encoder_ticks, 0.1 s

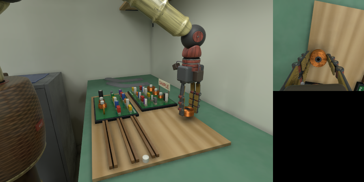R joints 7 56 17 51 0 55 65, 810 -96 59, 0 0 -100, -95 -31 0, 52. Torso joints 263. Camera 511 -604 325, 16 94 -31, 98 -18 -4
2129,2689,2238,2634,2048,2672,2783,52,263

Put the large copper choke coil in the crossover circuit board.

2127,2625,2254,2685,2048,2670,2791,34,263
